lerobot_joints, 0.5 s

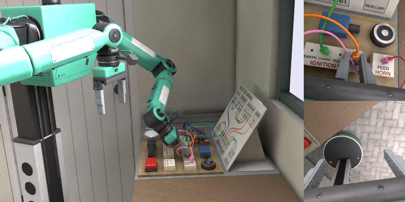R joints 77 57 -73 127 -92 99 -112, 457 -245 375, 0 0 -100, 1 -100 0, 110. L joints 45 35 -94 103 6 -84 111, 530 188 48, 59 28 -76, 43 -90 -1, 18. Torso joints 879. Base. Camera 1026 -1109 671, -43 86 -27, 90 43 -5
{"right_j1.pos": 76.7, "right_j2.pos": 57.2, "right_j3.pos": -72.9, "right_j4.pos": 126.6, "right_j5.pos": -92.3, "right_j6.pos": 99.0, "right_j7.pos": -112.3, "right_grip.pos": 100, "left_j1.pos": 45.4, "left_j2.pos": 35.0, "left_j3.pos": -94.3, "left_j4.pos": 102.6, "left_j5.pos": 5.8, "left_j6.pos": -83.9, "left_j7.pos": 110.7, "left_grip.pos": 16, "t1.pos": 878.6, "forward.pos": 0.0, "left.pos": 0.0, "turn_left.pos": 0.0}

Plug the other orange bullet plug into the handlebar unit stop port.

{"right_j1.pos": 76.8, "right_j2.pos": 57.2, "right_j3.pos": -72.9, "right_j4.pos": 126.6, "right_j5.pos": -92.2, "right_j6.pos": 99.1, "right_j7.pos": -112.3, "right_grip.pos": 100, "left_j1.pos": 50.6, "left_j2.pos": 38.7, "left_j3.pos": -94.8, "left_j4.pos": 114.9, "left_j5.pos": 12.6, "left_j6.pos": -93.1, "left_j7.pos": 101.9, "left_grip.pos": 22, "t1.pos": 877.8, "forward.pos": 0.0, "left.pos": 0.0, "turn_left.pos": 0.0}
